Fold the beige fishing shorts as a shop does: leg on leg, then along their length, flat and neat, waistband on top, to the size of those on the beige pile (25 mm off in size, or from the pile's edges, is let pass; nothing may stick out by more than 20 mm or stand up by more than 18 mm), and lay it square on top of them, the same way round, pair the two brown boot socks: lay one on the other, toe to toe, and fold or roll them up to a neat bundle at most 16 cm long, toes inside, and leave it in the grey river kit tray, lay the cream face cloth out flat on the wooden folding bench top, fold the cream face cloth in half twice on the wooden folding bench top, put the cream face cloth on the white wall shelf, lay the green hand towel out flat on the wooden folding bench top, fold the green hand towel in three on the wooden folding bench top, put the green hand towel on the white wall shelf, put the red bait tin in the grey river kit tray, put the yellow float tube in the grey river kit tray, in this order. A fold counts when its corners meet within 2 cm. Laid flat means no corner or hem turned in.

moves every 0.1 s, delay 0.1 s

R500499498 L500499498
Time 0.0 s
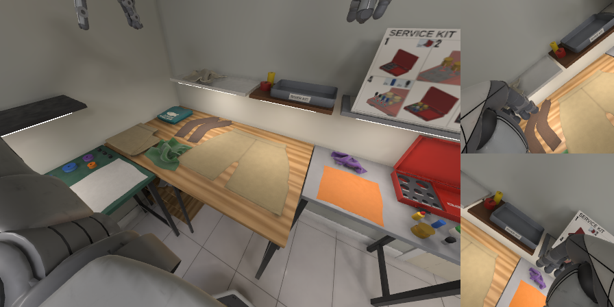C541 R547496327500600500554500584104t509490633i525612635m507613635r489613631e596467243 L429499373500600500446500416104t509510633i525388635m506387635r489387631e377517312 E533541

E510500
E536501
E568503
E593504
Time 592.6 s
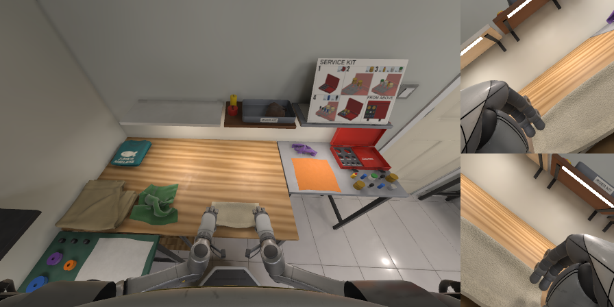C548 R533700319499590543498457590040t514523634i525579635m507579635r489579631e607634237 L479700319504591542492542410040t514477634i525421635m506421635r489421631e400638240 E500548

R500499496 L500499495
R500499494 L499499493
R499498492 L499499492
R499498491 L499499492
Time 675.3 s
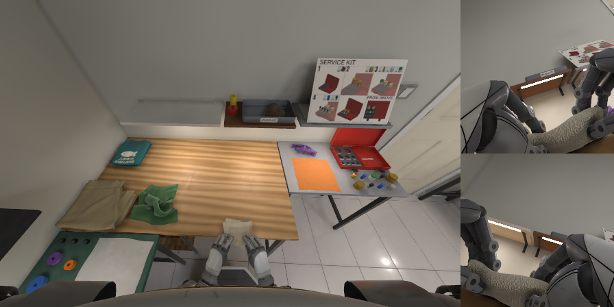C548 R519702295462548579503415553004t517543633i526562636m509564637r488556632e595639226 L499702295545548575497585447005t516462634i525442636m501440637r488444630e415643227 E500548

Rt505539478i494474487 Lt506456476
R499496501t505539478 L500497500t506456477
R499491503499500499500t505539478 L500491502499500500500t506456477
R500484507498500500500t505539478e512495495 L501484506498500500500t506456477
R500476511496500500500t505539479 L501477510496500500500t506456476
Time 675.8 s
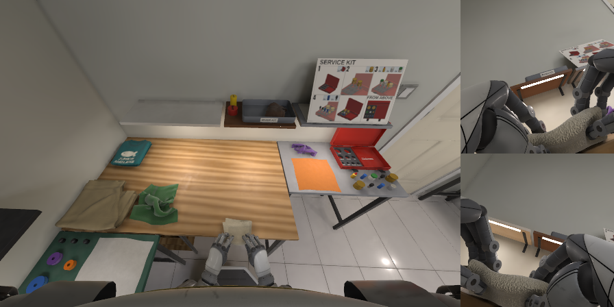C548 R519699296463549579502416554004t517543633i527562636m509564637r488556632e596639226 L499699296545549575497584446005t516462634i525442636m501440636r488444630e414642227 E500548

R500472515494500500500t505539479 L500473513494500501500t506456476r501503499
R500472518492499500500t505539478 L500471516492500500500t506456476
R500473519491499501500t505539478r501497499 L500472518491500500500t506455477
R500473519492500501500t505539478m497480491 L499473519491500500500t506455476r500504499e492496491
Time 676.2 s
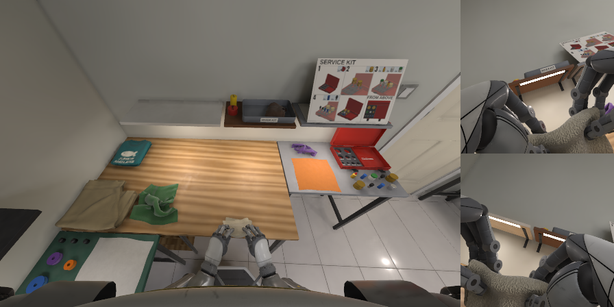C548 R519689303463557573502422562004t517543633i527562636m509564637r488556632e604635224 L500688303544557569497578438005t516463634i525442636m501441636r488445630e407640225 E500548

R499473519492500501500t505539478 L499474519492500500500t506455476e497497489
R499473518493500500500t505539478r500498499 L498473519494500500500t506455476
R497473517495500500500t505540477i493474487 L497473517495500500500t506455476r501504498
R495473517496500500500t505540477 L495472517496500500500t506455476
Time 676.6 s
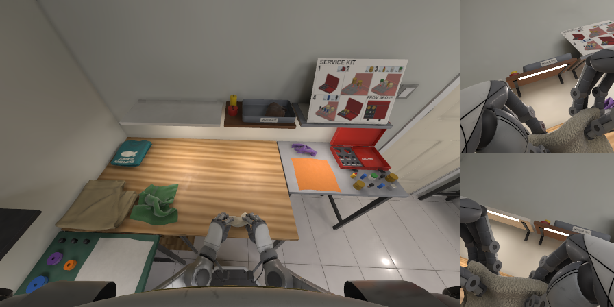C548 R518677311462566565503431572004t517543633i527561636m509564638r489555632e608632223 L499676311544566561496570428005t516463634i525442636m501441636r488446630e405638219 E500548

R494472517497500501500t505540477 L493472517496500500500t506455476r501504498
R492472516497500501500t506540477 L492472516496499500500t506455476
R491472516497500500500t506541477i493474488 L491472516497499500500t506455476
R490472516496500500500t506541477 L490472516497499500500t506454476
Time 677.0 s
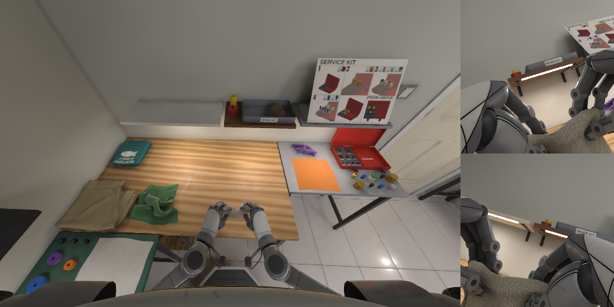C548 R515667318461569561503434575004t517543633i527561636m509564638r489555632e606633222 L496666318544569557496565424005t516463634i525442636m501441636r488446630e408639215 E500548

R489472516496501500500t506541477r500498499 L489472517497499500500t506454476
R490472517497501500500t506542477i494473487m496480490 L489472517497499500500t506454476
R489472517497501500500t506542476r500497499 L489473518497500500500t506454476m504516492
R489473518497500500500t506542476m499480490e492506525 L490474518496500501500t507454476
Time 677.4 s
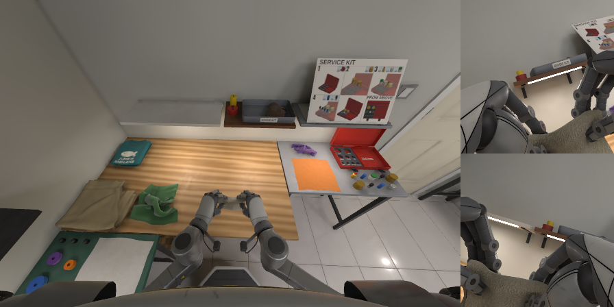C548 R511655325462572558503439579004t517542634i526561636m503562637r489554631e600637224 L492655325544572554496561421005t516463635i525442636m501442636r488446630e410639215 E500548

R489473518497500500500t506542476r500499500e494505530 L490474518496499501500t507454476
R490474517498500500500t506542476e493504531 L490474517t507454475
R491474517498501500500t506542476 L491474516498500500500t507454475
R491473516498501500500t506542476 L490473517t507454475
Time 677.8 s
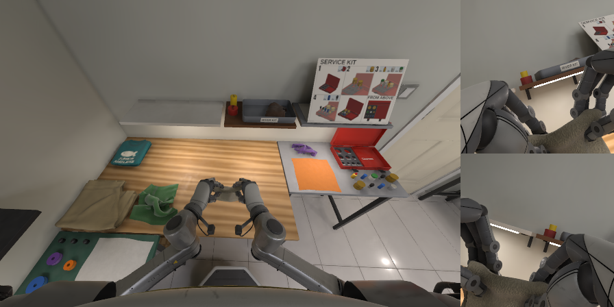C548 R507644332461575554503442582003t517542634i525561636m508562637r489552631e597639235 L488644332544574551496558418005t516464635i525442636m501442636r488447630e400638229 E500548

R490473517498500500500t506542476 L490473517498500501500t507454475e483490535
R489473518t506542476 L490474518t507454475e483489536
R490473518499500500500t506542476 L490474518498499500500t507454475e485488534
R490474518498500500500t506542476 L490474518498499500500t507454475
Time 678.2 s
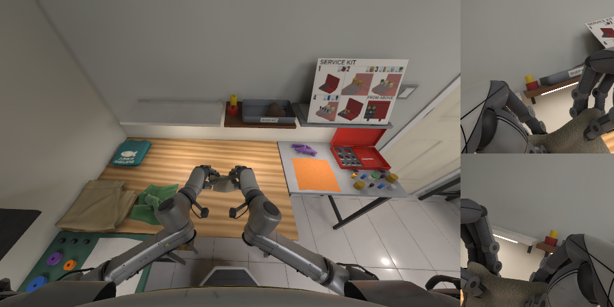C548 R502633340461576552504445583003t517542634i525560636m508562637r489552631e592640248 L484633341543576548496556417005t516464635i525443636m501442636r488447630e393634244 E500548

R490474518498500500500t506542476 L490474518498500500500t507454475
R490474518t506542476e487495537 L489475519t507454475
R490474519499500500500t506542476 L489475519498500501500t507453475
R490476520498500500500t506542476 L490476520498500501500t507453475
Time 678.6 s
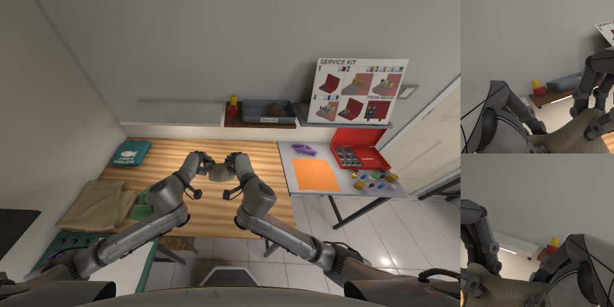C548 R498623348461577551504447584003t517542634i525560636m508562637r489552631e586639262 L479623349544577546496553415005t516464635i525443636m501442636r488447630e388628256 E500548

R492481516t506542476 L492481516t507453475
R497489507t506542476 L496490507t507453475
Rt506542476 Lt507453475
Rt506542476 Lt507453475i494528486
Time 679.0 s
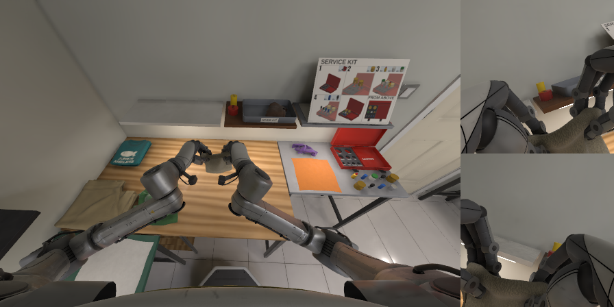C548 R495617354461578549504448586003t517542634i525560636m508562637r489552631e581637272 L476617354543578545495552415005t516464635i525443636m501442636r488447630e384622265 E500548

Rt506542476 Lt507453475
Rt506542476 Lt507453475
Rt506542476 Lt507453475i494528486
R501500501t506542476 L501500500t507453475
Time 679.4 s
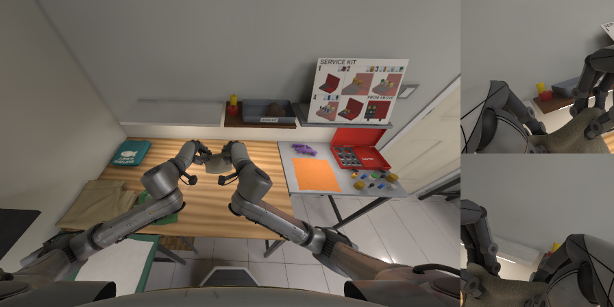C548 R495617354461578549504448585003t517542634i525560636m508562637r489552631e581637272 L476617354543578545495552415005t516464635i525443636m501442636r488447630e384622265 E500548

R502500500500499500500t506542476 Lt507453475
Rt506542476 Lt507452475
Rt506542476 Lt507452475m504516492
Rt506542476 Lt507452475
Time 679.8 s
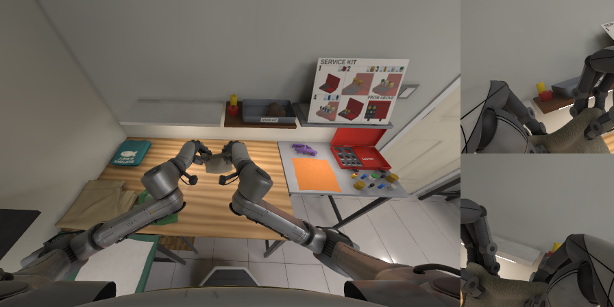C548 R496617354461578549504448585003t517542634i525560636m508562637r489552631e581636272 L477617354543578545496552415005t516464635i525443636m501442636r488447630e384623265 E500548

Rt506542476 Lt507452475
R499497501t506542476 L500497501499500500500t507452475
R496489509499500500500t506542476 L496490509t507452475
R493482517498500500500t506542476 L492482518499500500500t507452475e490481523
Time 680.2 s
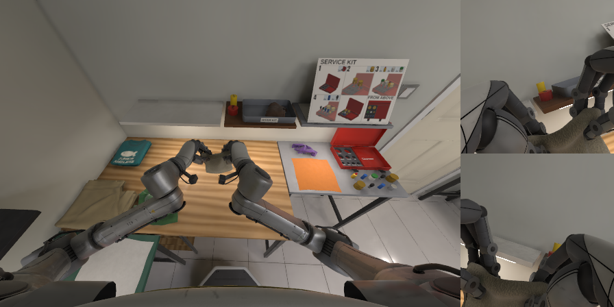C548 R495616355461578549504448586003t517542634i525560636m508562637r489552631e581636273 L476616355543578545496551414005t516464635i525443636m504442636r489446630e384622266 E500548

R490480522t506542476 L490480522t507452475
R489480523t506542476e487486530 L489480523499500500500t507452475
R490479522t506543476e488485529 L489479522t507452475
R491478522t506543476e487485528 L490478522t507452474
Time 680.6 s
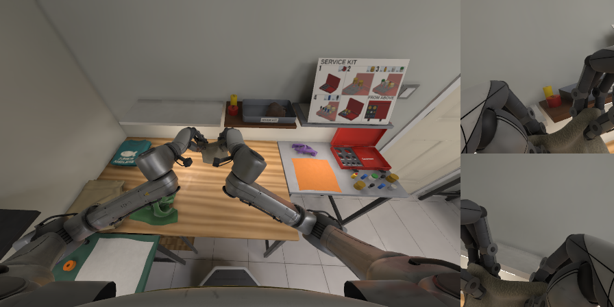C548 R490607366461579547504450587003t517542634i525560636m508562637r489552631e574630287 L471607366543579544496550413005t516464635i525443636m504442636r489446630e380613276 E500548

R490479522t506543476e486484527 L490479523t507452474
R490480524t506543476 L489480524t507452474
R490480525t506543476 L489480525t507452474
R490481526t506543476e489480525 L490481526t507452474
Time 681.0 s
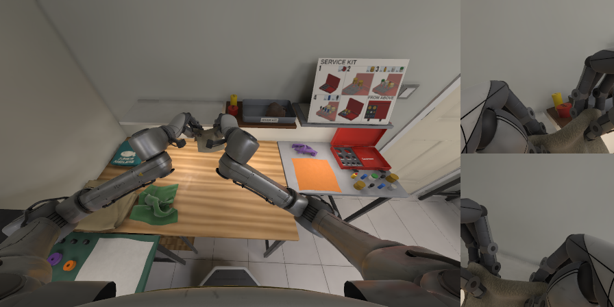C548 R486600375461579547504450587003t517542634i525560636m508562637r489552631e570626295 L467600375543579544496550413005t516464635i525443636m504442636r489446630e377606282 E500548

R490482526t506543476e499473530 L491482526t507452474
R492483526t506543476e501472530 L491483526t507452474
R493485526t506543476e496477523 L492485526t507452475
R493486526t506543476e491481518 L493486527t507452475
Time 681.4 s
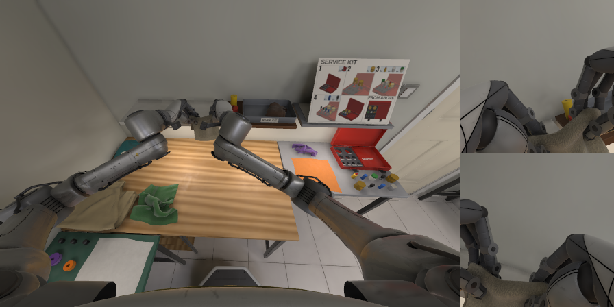C548 R481593387462579547504450587003t517542634i525560636m508562637r489552631e567615306 L463593387543579544496550413005t516464635i525443636m504442636r489446630e376598289 E500548

R494488527t506543476e491483515 L493489527t507452474
R495491527t506543476e491484514 L494491527t507452474m502517491
R496493528t506543476e492485513 L496493528t507452474
R497494529t506543476e494483513 L497494529501500501500t507452475
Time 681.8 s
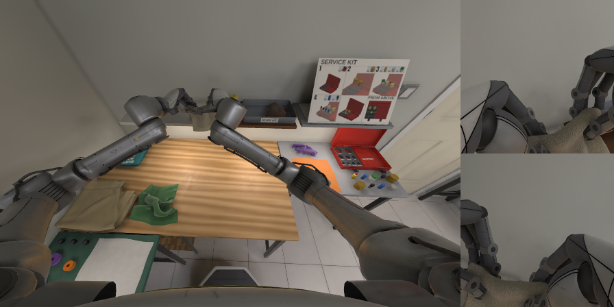C548 R478589399461579547504450587003t517542634i525560636m508562637r489552631e564608313 L460589399543579544496550413005t516464635i525443636m502442636r489446630e377592295 E500548

R498495530t506543476e500476517 L497494529t507452475
R498495530t506543476e501475517 L497494530501500500500t507452475
R499495531t506543476e495478514 L498495530t507452475
R499496531501500500500t506543476e490482511 L498496531t507452475
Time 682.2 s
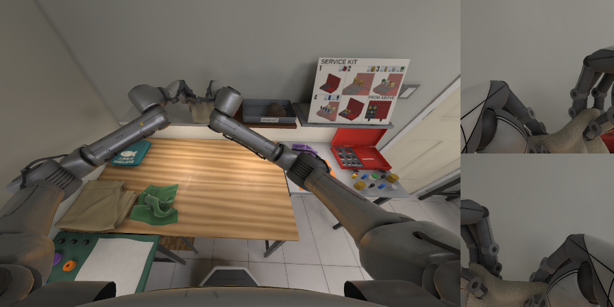C548 R476587412461579547504450587003t517542634i525560636m508562637r489552631e562599320 L458587412543579544495550414005t516464635i525443636m502442636r489447630e380587302 E500548

R499496531502500500500t506543476e488483509 L499496531t507452475
R500497531t506543476e486483509 L500497531t507452475
R501497531t506543476e486482508 L501497531502499500500t507452475
R503499530502500501500t506543476e485484508 L502499530t507452475
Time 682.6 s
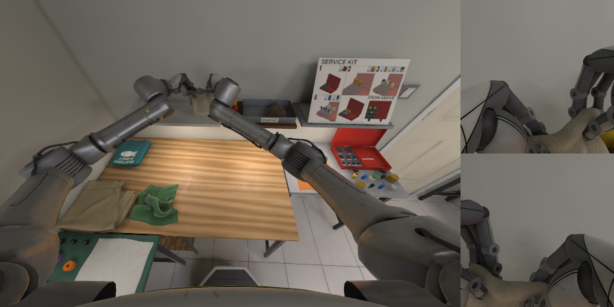C548 R475586428462579548503449586003t517542634i525561636m508562637r489552631e556589325 L457586428544578544496551414005t516464635i525443636m502442636r489447630e388582311 E500548

R503502530t506543476 L502501530502500501500t507452475
R503504530502500500500t506543476 L503503529502500501500t507452475
R503506530503500500500t506543476 L503505529502499500500t507452475
R503507528t506543476 L503508528502499500500t507452475
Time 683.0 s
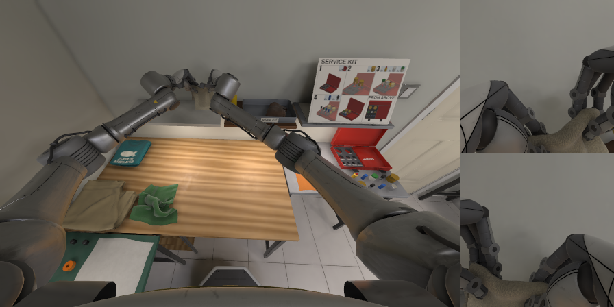C548 R476588440462578549504448585003t517542634i525561636m508562637r489552631e551584327 L457587440543578546495553415005t516464635i525443636m502442636r489447630e394579316 E500548

R503507521502500500500t506543476 L503507522502500500500t507452475
R503504514502500500500t506543476 L503504515t507452475
R503502506t506543476 L502501506501499500500t507452475
Rt506543476 Lt507452475
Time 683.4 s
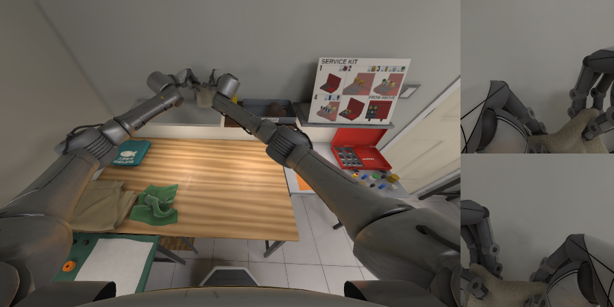C548 R476590449461577551503446584003t517542634i525561636m508562637r489552631e543579327 L458590449544577547495554416005t516464635i525443636m502442636r489447630e402576321 E500548

Rt506543476 Lt507452474
R502499497t506543476 Lt507452474
Rt506543476 L502500498t507452475
Rt506543476 Lt507452475
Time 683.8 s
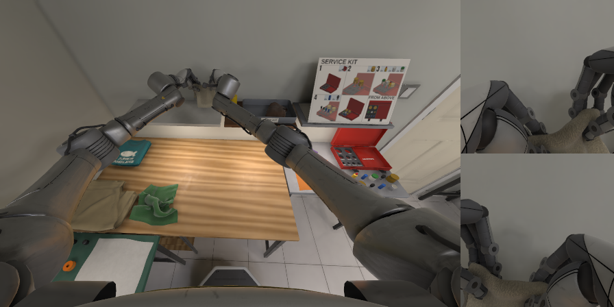C548 R476590449461577551504446584003t517542634i525561636m508562637r489552631e542579328 L458590449543576548496554416005t516464635i525443636m502442636r489447630e403577322 E500548

R502499497t506543476 L503499497t507452475
R503498496t506543476r500499500 Lt507452474
Rt506543476 L503499497t507452474
Rt506543476 Lt507452475
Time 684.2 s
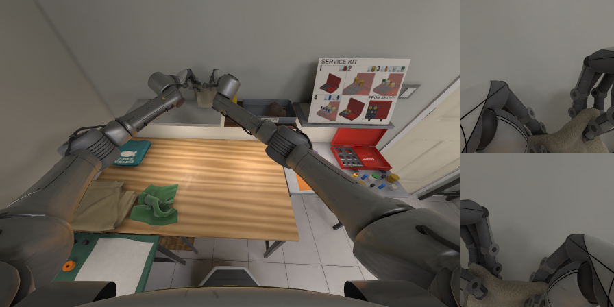C548 R477590449461577551504446584003t517542634i525561636m508562637r489551631e543579327 L458590449543577548496554416005t516464635i525443636m502442636r489447630e403577321 E500548

Rt506543475 Lt507452475
Rt506543475i494472486 Lt507452475
Rt506543476 Lt507452474
Rt506543476 Lt507452474
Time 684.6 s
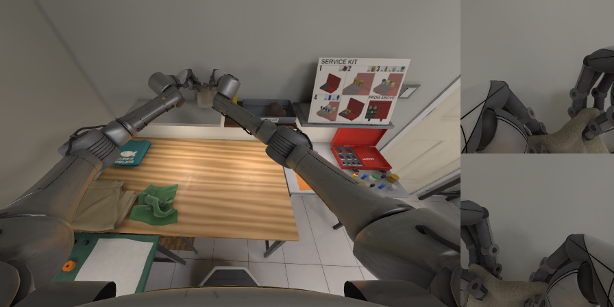C548 R477590449462577551504446584003t517542634i526560636m508562637r489551631e543579327 L458591449543576548496554416005t516464635i525443636m502442636r489447630e404577321 E500548

Rt506543476 Lt507452475
Rt506543476 Lt507452475
Rt506543476 Lt507452475
Rt506543476 Lt507452474
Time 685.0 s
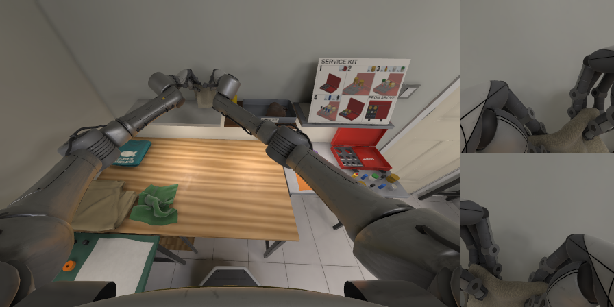C548 R477590449462577551504446584003t517542634i526560636m508562637r489551631e543579327 L458590449543576548496554416005t516464635i525443636m502442636r489447630e404577321 E500548

Rt506543476 Lt507452474
Rt506543476 Lt507452474
Rt506543476 Lt507452475
Rt506543476 Lt507452475
R501499497t506543476 L502499497t507452475
R501501496t506543476 L502501496t507452474
R501503495t506543476 L501503495t507452474
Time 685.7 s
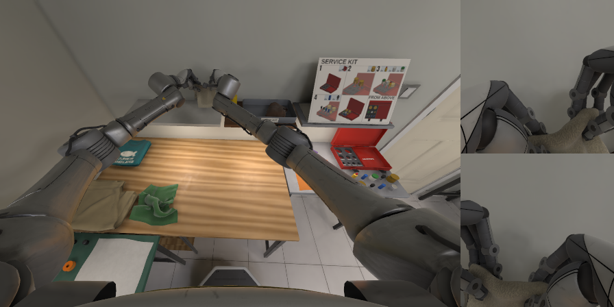C548 R476591449462577551504446584003t517542634i526560636m508562637r489551631e543579327 L458591449543576548496554416005t516464635i525443636m502442636r489447630e404577321 E500548

R501505494501500500500t506543476 L502505494501500500500t507452474
R501506493t506543476 L502506494t507452475
R501507492501499500500t506543476 L502508493501500500500t507452475
R502508492501499500500t506543476 L502507493t507452474
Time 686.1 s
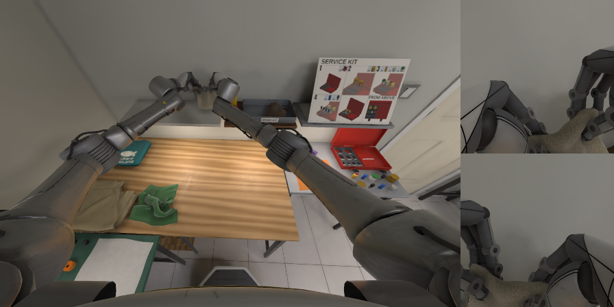C548 R476593447462576552504445583003t517542634i526560636m508562637r489551631e544582327 L458593447543576548496555417005t516464635i525443636m502442636r489447630e403580320 E500548

R502508493t506543476 L502508492t507452474
R501507493501500500500t506543476 L502508492501500500500t507452474
R500507492t506543476 L501508493t507452474
R501507492t506543476 L501508493t507452474
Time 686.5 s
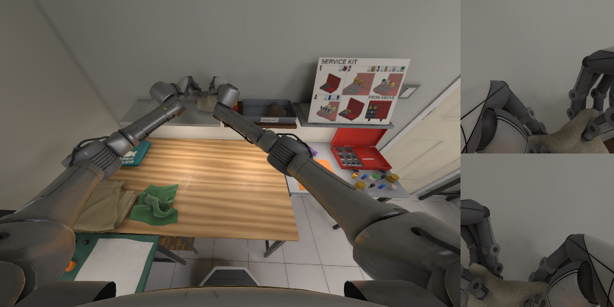C548 R476597445462576553504444583003t517542634i526560636m508562637r489551631e545586325 L458597445543575550496556417005t516464635i525443636m502442636r489447630e402585318 E500548

R502507492501499500500t506543476e501505498 L502507492t507452474
R502507492t506543476e501504498 L502507492501501500500t507452474
R502507492t506543476e500504498 L502507492t507452474
R501507492t506543476e499505498 L501507493t507452474
